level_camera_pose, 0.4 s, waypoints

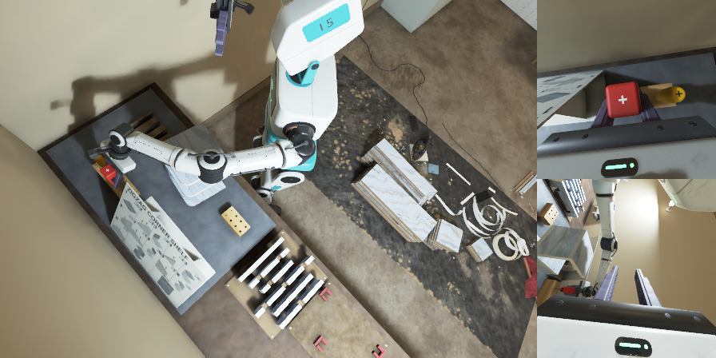R -18 784 716, -7 0 -100, 0 -100 0, 40. L -382 1155 369, -32 90 -30, -70 0 72, 42. Base. Camera 1317, 17 93 33, 98 -18 0
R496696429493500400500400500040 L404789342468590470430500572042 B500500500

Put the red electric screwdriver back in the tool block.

L405791342468590470431500572032
